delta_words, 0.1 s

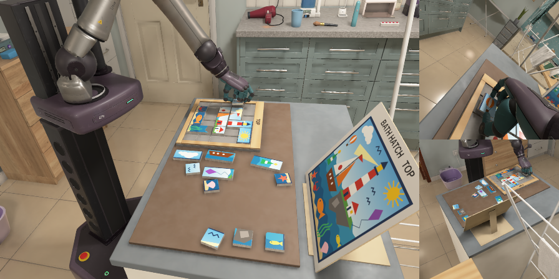R 80 542 987, 0 100 0, 98 0 -20, 23, tips 17 21 107, 17 72 108, 6 45 63, -10 43 56, -22 42 51. Camera 579, -3 58 81, 100 5 0

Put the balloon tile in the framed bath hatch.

R down 1 away 3 ccw 1 close 15t500510496i501491497m500500500r500499500l501500500
